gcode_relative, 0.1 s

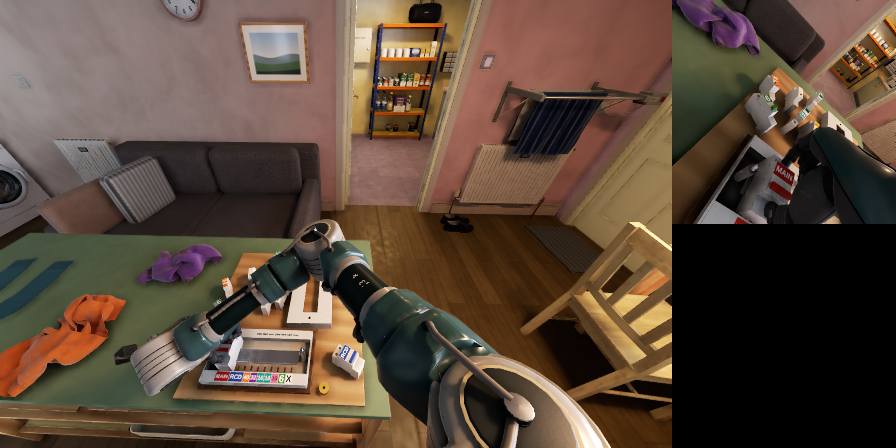R 497 3 894, -3 -5 -100, 76 -65 1, 30, tips 15 16 124, 15 76 126, 6 45 64, -10 42 56, -22 41 51. Base. Camera 121 -56 1494, 61 -49 -62, -63 -78 0

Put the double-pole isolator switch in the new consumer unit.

G91 G1 X-1.7 Y-2.2 Z10.3 A0.1 B0.0 C0.5 S40.4
M100 (thumb) 0.0 1.5 0.0
M100 (index) -1.0 -0.8 0.0
M100 (middle) 0.0 1.0 1.4
M100 (ring) 0.0 0.7 3.2
M100 (little) -1.1 -0.2 2.2
